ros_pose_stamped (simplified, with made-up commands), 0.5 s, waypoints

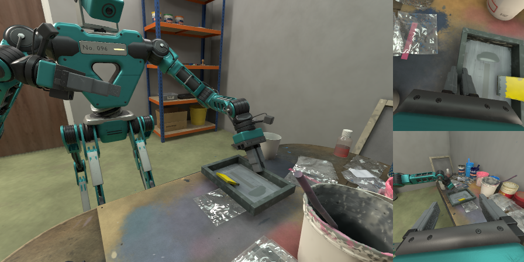R 428 -47 286, 41 88 -25, 91 -37 17, 94. L 583 344 39, 58 -1 -81, 0 -100 1, 13. Camera 905 -112 344, -79 51 -34, 54 84 2
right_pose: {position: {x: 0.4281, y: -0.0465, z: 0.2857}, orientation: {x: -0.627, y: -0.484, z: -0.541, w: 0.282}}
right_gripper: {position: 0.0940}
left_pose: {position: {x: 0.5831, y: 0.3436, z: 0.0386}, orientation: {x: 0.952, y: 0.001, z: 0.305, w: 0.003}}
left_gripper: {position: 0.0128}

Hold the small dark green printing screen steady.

right_pose: {position: {x: 0.4496, y: 0.0433, z: 0.2028}, orientation: {x: -0.650, y: -0.564, z: -0.429, w: 0.273}}
right_gripper: {position: 0.0540}
left_pose: {position: {x: 0.5801, y: 0.3394, z: 0.0236}, orientation: {x: 0.953, y: 0.002, z: 0.304, w: 0.006}}
left_gripper: {position: 0.0000}
